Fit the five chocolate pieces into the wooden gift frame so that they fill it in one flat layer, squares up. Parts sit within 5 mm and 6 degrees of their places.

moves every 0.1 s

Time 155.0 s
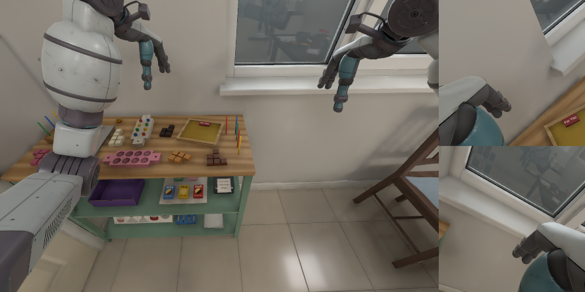C545 R582558366500600500517500599119t521486652i530630654m506630655e648557265 L446556394500600500482500402119t521514652i530370654m506370654e397592317

B502481500
B501485500
B501489500
B501492500
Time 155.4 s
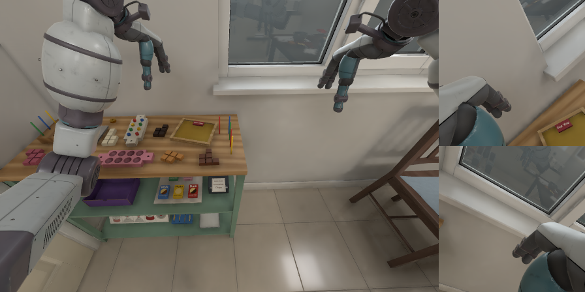C545 R582558366500600500517500599119t521486652i530630654m506630655e647557265 L446556394500600500482500402119t521514652i530370654m506370654e397592317

hold
hold
hold
hold
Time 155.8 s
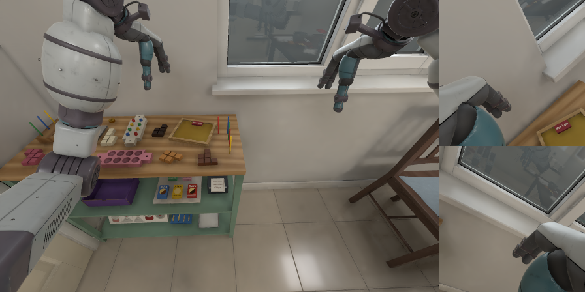C545 R582558366500600500517500599119t521486652i530630654m506630655e648557265 L446556394500600500482500402119t521514652i530370654m506370654e397592317

hold
hold
hold
Li499500500m500503500
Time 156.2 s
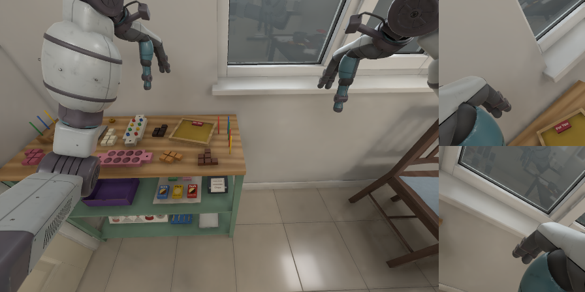C545 R582557366500600500517500599119t521486652i530630654m506630655e648557265 L446556394500600500482500402119t521514652i530370654m506370654e397592317

Li497500500m500524497
Li494500500m501558479
Li493500499m502567450
Lm502545446
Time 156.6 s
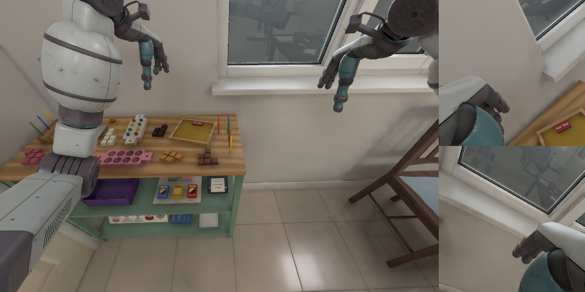C545 R582557366500600500517500599119t521486652i530630654m506630655e648557265 L446556394500600500482500402093t521514652i524372653m507429631e397592317

Lm502516463
Lm501503486
Lm500501495
Lt500499500i500501500
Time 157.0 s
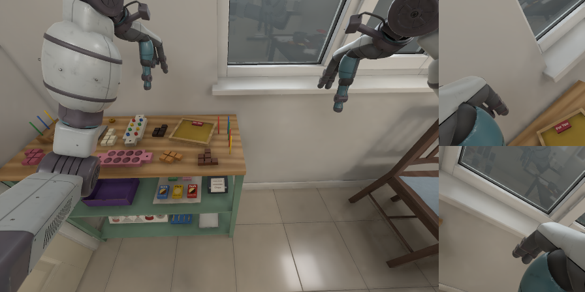C545 R582557366500600500517500599119t521486652i530630654m506630655e648557265 L446556394500600500482500402084t521514652i522374654m508446594e397592317

L498506501500496500500t500496501i500505500m500500499e492500496
L495513503500491500500t500493501i500507500e482499492
L492523505500484501500t500491501i499506499e473498487
L490530506500477501500t500490500i500506498e470496485
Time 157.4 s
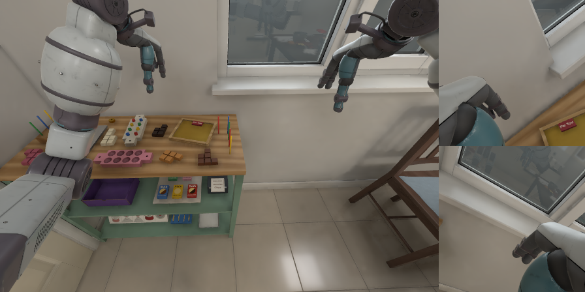C545 R582557366500600500517500599119t521486652i530630654m506630655e648557265 L444561395500600500494500400071t522506653i522385655m508446593e391591314

L489534506500472501500t500490500i500507499e469491486
L489535507500468501500t500490500i500508500e471485490
L489534507500467501500t500489500i500510500e476480495
L490533507500466501500t500489500i500505500e484479500
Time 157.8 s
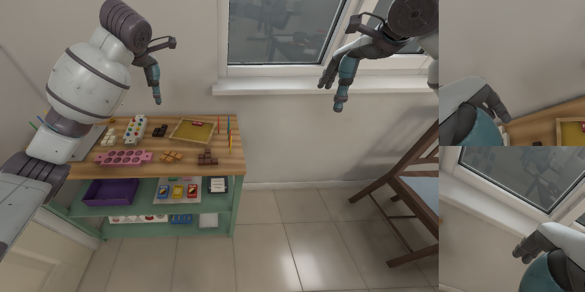C545 R582557366500600500517500599119t521486652i530630654m506630655e648557265 L439575398498600499536499407053t522493653i522395655m508446593e380586310

L492530507500468501500t500489500i500505500e482465504
L493528507500470502500t500496500i500504500e479448508
L491526506500470501500t500497500e481439510
L490529506499470500500t500498500i500503500e490441512
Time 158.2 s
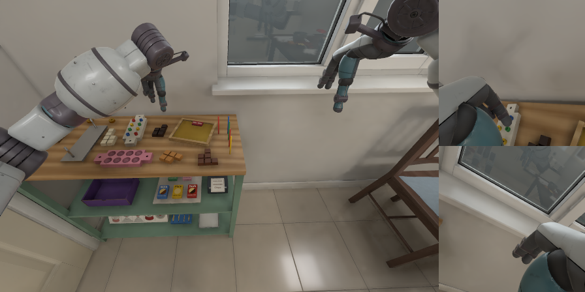C545 R582558366500600500517500599119t521486652i530630654m506630655e648557265 L436587400497600497573500431041t522485653i522400655m508446593e373568313

L490530507499469500500t500501500i499500500e499447513
L489533507499468500500t499500500i500501500e508456515
L489535507499468500500t500499500e514466516
L488535507498471501500e517480515
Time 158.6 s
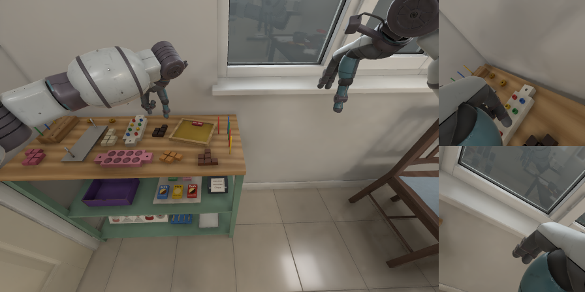C545 R582558366500600500517500599119t521486652i530630654m506630655e648557265 L431599402498600495593500464041t521484653i521401655m508446593e375550318

L489531507499476501500t500499500e516490512
L493525505499483500500e512494508
L496517503500490500500e507492505
L498509501500496500500
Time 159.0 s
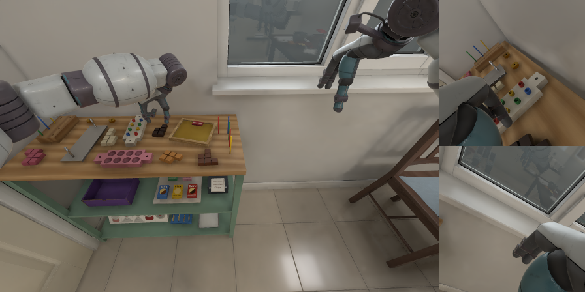C545 R582557366500600500517500599119t521486652i530630654m506630655e648557265 L427611405500600493600500496039t522483653i522402655m508446593e380546322

L499502500
hold
hold
L499506499
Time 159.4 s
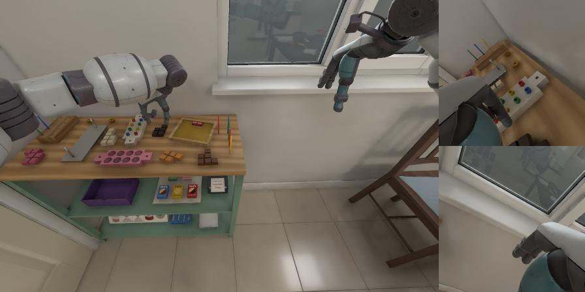C545 R582557366500600500517500599119t521486652i530630654m506630655e648557265 L427612405500600493600500497039t522483653i522402655m508446593e380545322

L498512498e498497499
L498516498500501500500e499493500
L499515500e501490501
L500515500e503491502
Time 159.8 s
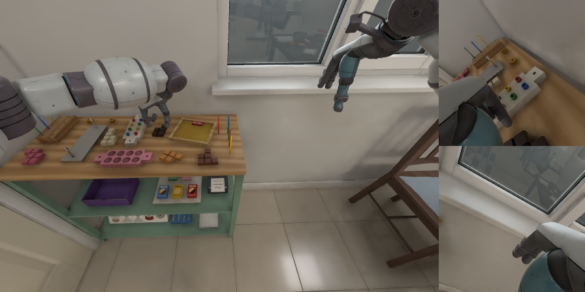C545 R582557366500600500517500599119t521486652i530630654m506630655e648557265 L426617404499600493600500496039t522483653i522402655m508446593e380543322

L500515500e503496502
L500513500
L501510500
L500505500
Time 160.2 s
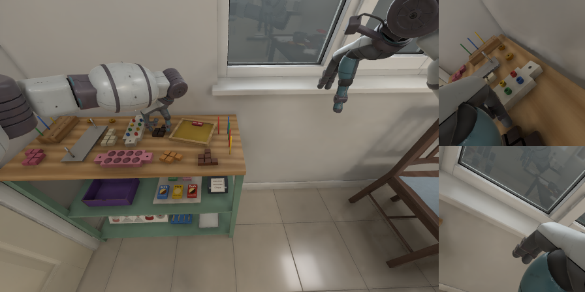C545 R582558366500600500517500599119t521486652i530630654m506630655e648557265 L426623404499600493600500496039t522483653i522402655m508446593e381543323

hold
hold
hold
Lt500497500i500503500
Lt500495500i500505500
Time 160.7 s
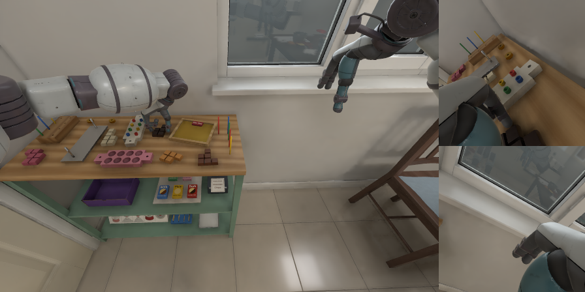C545 R582558366500600500517500599119t521486652i530630654m506630655e648557265 L426623404500600493600500496037t522482653i522403655m508446593e381544323

hold
Lt500496500i500505500
Lt500496500i500505500
Li500505500
Lt500501500i500501500
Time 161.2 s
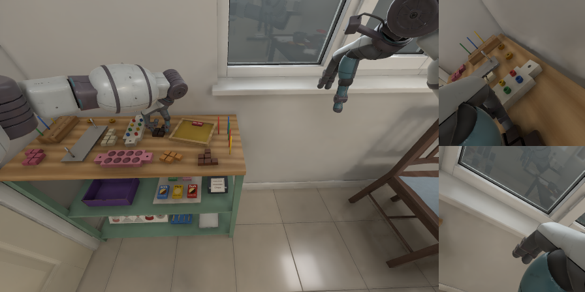C545 R582558366500600500517500599119t521486652i530630654m506630655e648557265 L426623404500600493600500496030t521478653i522409655m508446593e381544323

Lt500496499i500505499m500500499
Lt500491499i501509499m500501496
Lt501488498i502511498
L500495500i501510498m500500496
L500486500t501487498i502512498m500500496
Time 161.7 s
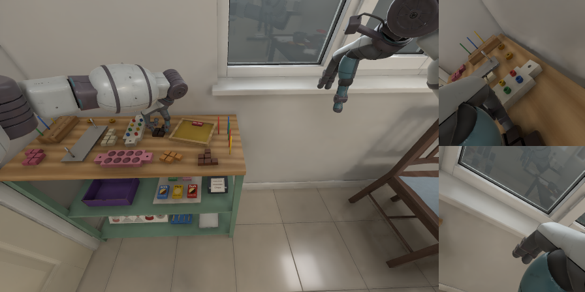C545 R582558366500600500517500599119t521486652i530630654m506630655e648557265 L426623404500600493600500496028t521476653i522410655m509446589e381544323

L502477501500502500500m500500496e500483501
L506471501500504500500m500500496e500474501
L510472502500512500500e499474500
L512480502499523500500m500500496e492482495
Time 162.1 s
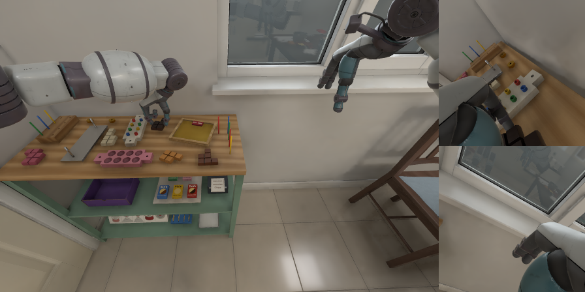C545 R582558366500600500517500599119t521486652i530630654m506630655e648557265 L428612405499600493599500488028t521476653i523410655m509446584e380535323

L512487504500531500500e485487490
L511493503500534500500m500499497e481491487
L512494503500535500500e482492487
L512494503500535499500e478499484
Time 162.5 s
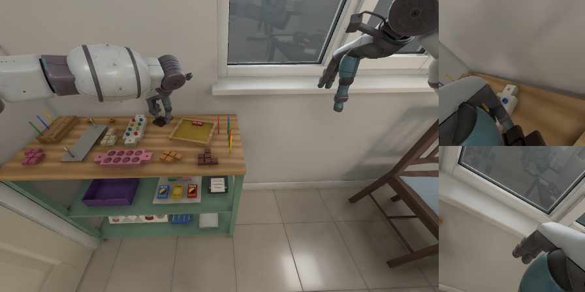C545 R582557366500600500517500599119t521486652i530630654m506630655e648557265 L433608406496600494584500446028t521476653i523410655m509445580e375531319

L512497502500535499500i501511498m500499498
L511499502500534499500
L511498503501534499500
L511498503501534499500e480499483
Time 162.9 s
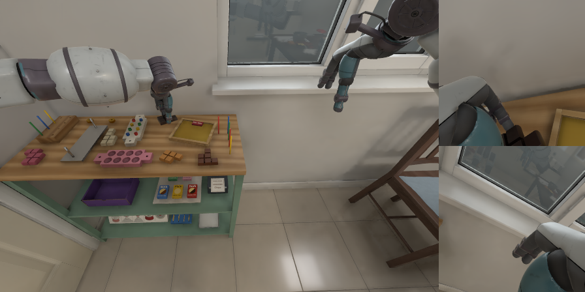C545 R582557366500600500517500599119t521486652i530630654m506630655e648557265 L437607407494600496555500416029t521476653i522410655m509444578e367532313

L510499502500535499500e482498484
L511498502500535499500e484498485
L510501502500535499500
L510501503500535499500
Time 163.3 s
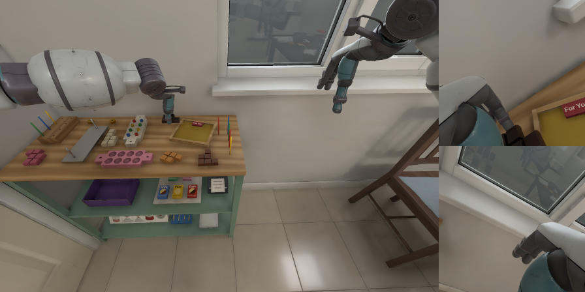C545 R582558366500600500517500599119t521486652i530630654m506630655e648557265 L443608408492600499503500400029t521476653i522410655m509444578e361532308

L509502502500534499500
L510500503500534498500
L510500503500535498500e495500495
L510500503500535499500
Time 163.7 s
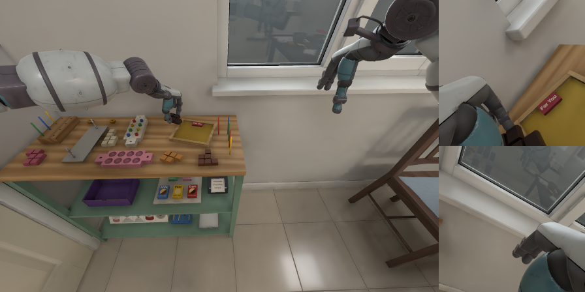C545 R582559366500600500517500599119t521486652i530630654m506630655e648557265 L447608409493600503456499410029t521476653i522410655m509444578e358533305

L510500502500534499500
L511500503499534499500
L511502503499534499500
L511502503499534499500
